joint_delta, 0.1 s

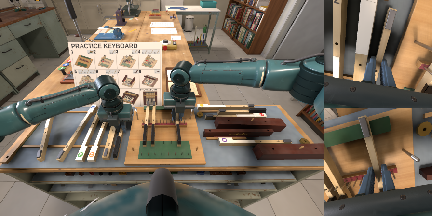R joints 91 21 -103 87 91 -77 -114, 486 -61 60, 1 0 -100, 0 -100 0, 16. L joints 67 40 -77 103 72 -91 -119, 449 165 33, 1 0 -100, 1 -100 0, 11. Torso joints 358. Base. Head 0 45. Camera 111 0 489, 71 0 -70, 0 -100 0

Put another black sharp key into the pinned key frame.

R500500500501499500500510 L520502514511521475506489 B500500500
